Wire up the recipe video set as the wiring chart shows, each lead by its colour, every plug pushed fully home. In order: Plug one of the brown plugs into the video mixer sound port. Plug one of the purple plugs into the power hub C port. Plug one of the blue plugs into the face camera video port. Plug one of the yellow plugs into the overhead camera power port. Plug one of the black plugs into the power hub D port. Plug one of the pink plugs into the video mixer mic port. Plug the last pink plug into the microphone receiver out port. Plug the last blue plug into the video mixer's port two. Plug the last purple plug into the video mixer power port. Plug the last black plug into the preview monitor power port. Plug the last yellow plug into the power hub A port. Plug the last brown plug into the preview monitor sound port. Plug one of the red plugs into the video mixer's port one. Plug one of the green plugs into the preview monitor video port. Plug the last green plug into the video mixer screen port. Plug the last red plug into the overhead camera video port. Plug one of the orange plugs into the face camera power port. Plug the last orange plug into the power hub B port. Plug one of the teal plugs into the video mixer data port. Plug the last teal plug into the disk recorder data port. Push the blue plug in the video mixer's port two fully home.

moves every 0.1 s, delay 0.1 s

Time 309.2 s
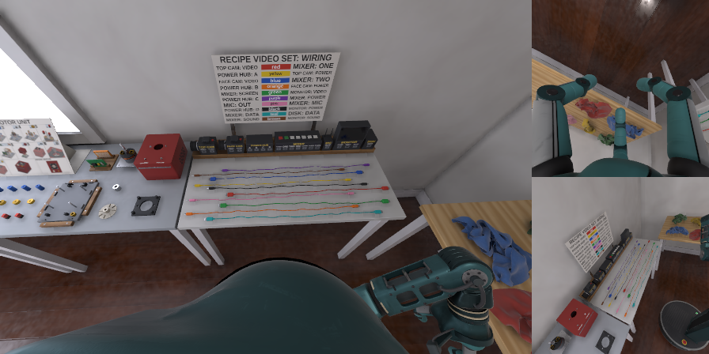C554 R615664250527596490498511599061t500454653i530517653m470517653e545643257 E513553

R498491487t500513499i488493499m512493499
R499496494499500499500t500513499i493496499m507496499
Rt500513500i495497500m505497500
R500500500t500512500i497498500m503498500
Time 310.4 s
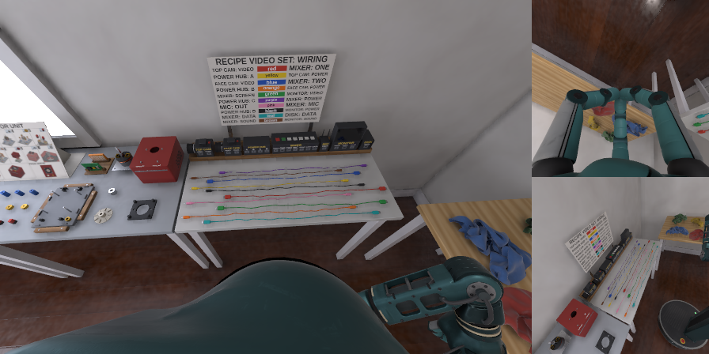C553 R615660245529595489498513599005t500487649i508505649m492505649e544644255 E513553

B542499471
B549499468
B554498465
B559498460
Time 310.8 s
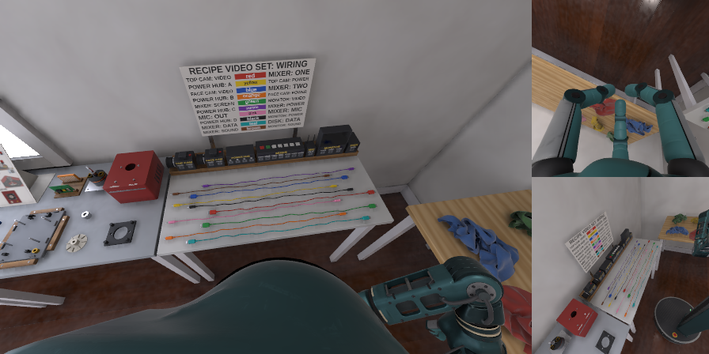C553 R615661245529595488498513599019t500482652i515509652m485509652e543644253 E513553

R501500500 B564498458
B568497456
B570497453
B571497454
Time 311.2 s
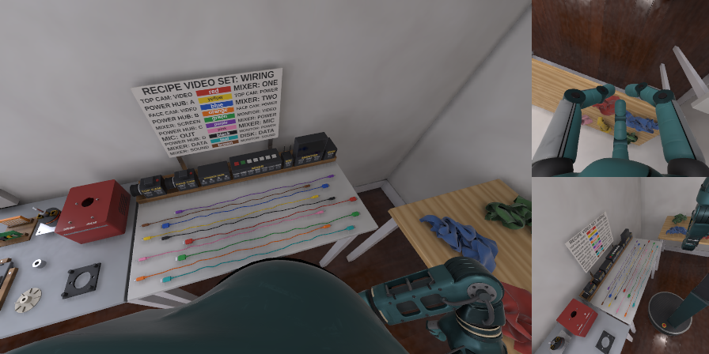C554 R615660245529595488498513599019t500482652i515509652m485509652e543644252 E513553

B571497454
B570497454
B569497455
B566497457
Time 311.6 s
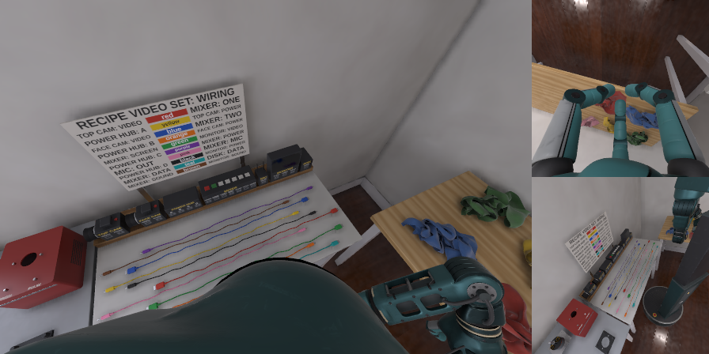C554 R615660244529595488498513599019t500482652i515509652m485509652e543644252 E513553

B562497460
B557498464
B551498468
B544498471
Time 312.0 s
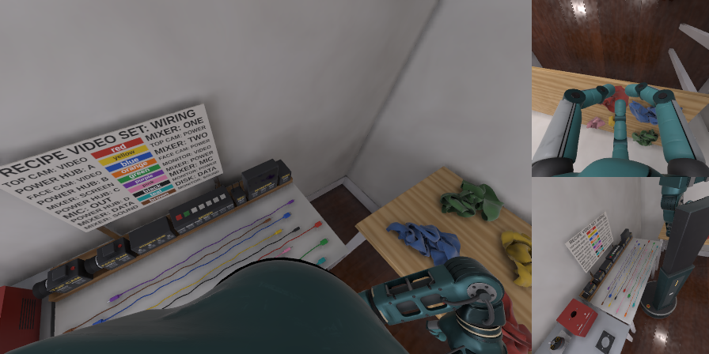C554 R615661244529595488498513599019t500482652i515509652m485509652e543644252 E513553

B537499476
R499500498 B529499483
R499500499 B521499487
B512499492
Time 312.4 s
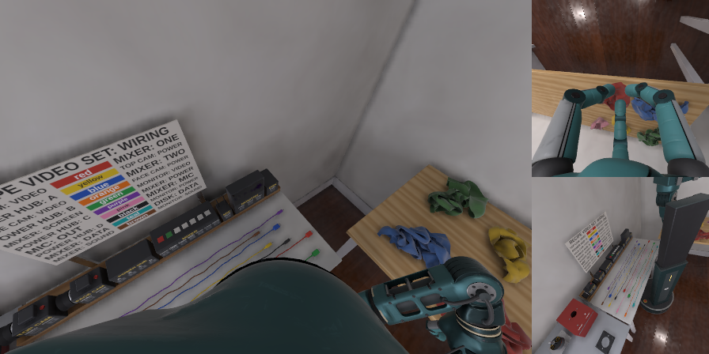C554 R615661244529595488498513599019t500482652i515509652m485509652e543644253 E513553

hold
B500499503
B499499510
B499499518
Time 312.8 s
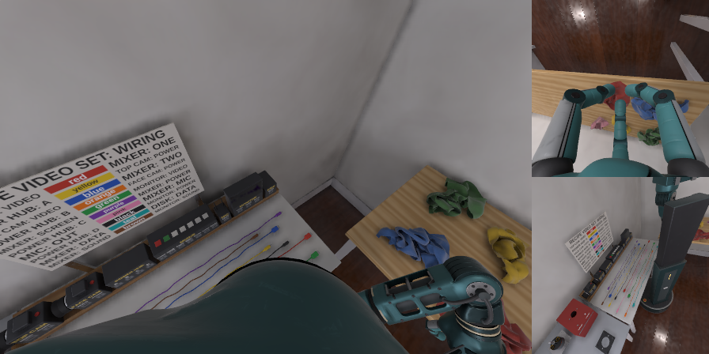C554 R615661245529595488498513599019t500482652i515509652m485509652e544644255 E513553

B500499525
R500500503 B500499531
B500499538
B499499545
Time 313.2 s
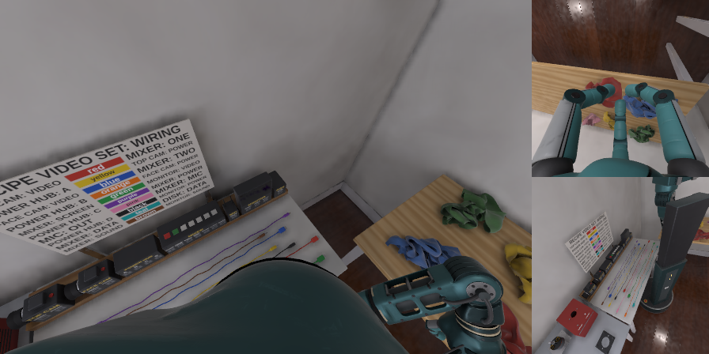C554 R615661245529595488498513599019t500482652i515509652m485509652e544644254 E513553

B499499551
B499499556
B500499560
R500500501 B500499566
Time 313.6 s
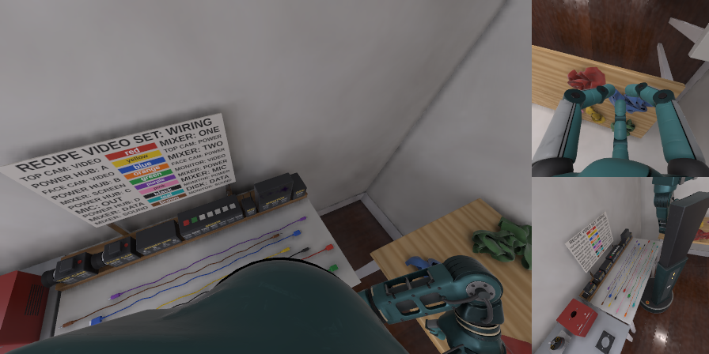C553 R615661245529595488498513599019t500482652i515509652m485509652e544644255 E513553

B499499571
B499499574
R499499500 B500499576
B500499580
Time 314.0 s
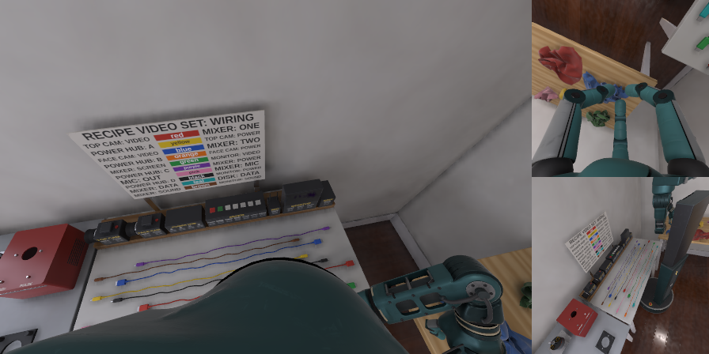C554 R615661245529595488498513599019t500482652i515509652m485509652e544644254 E513553

B499499583
B499499584
B500499584
B500499585
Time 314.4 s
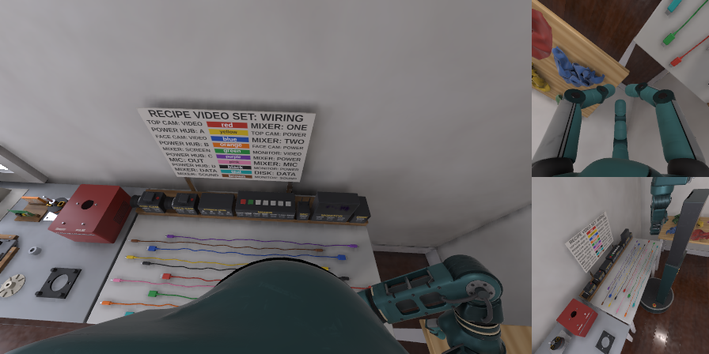C554 R615660245529595488498513599019t500482652i515509652m485509652e545644254 E513553

B500499586
B500499585
B500499583
B500499581
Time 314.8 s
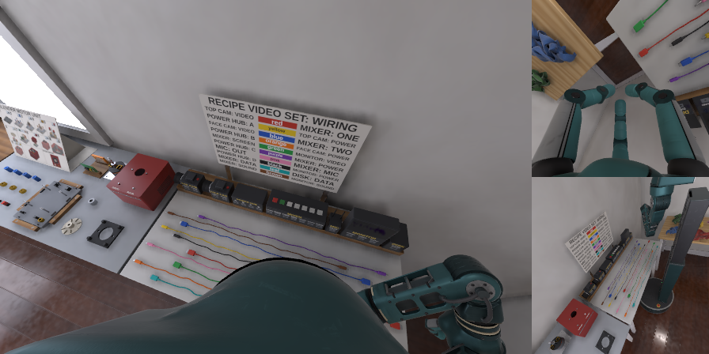C554 R615660245529595488498513599019t500482652i515509652m485509652e545644254 E513553

B500499579
B500499576
B500499572
B500499568
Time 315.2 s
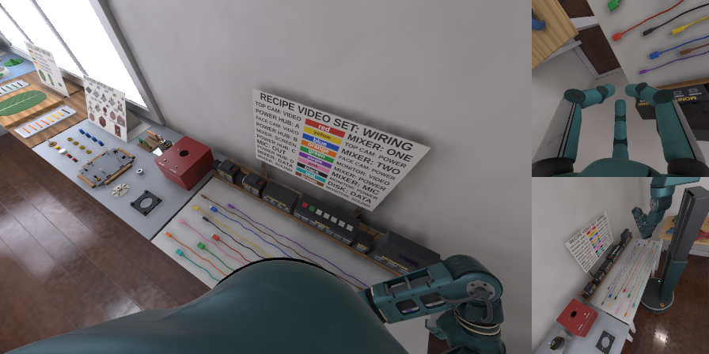C554 R615660245529595488498513599019t500482652i515509652m485509652e545644254 E513553

B500498564
B500498559
B500498553
R500500499 B500498548
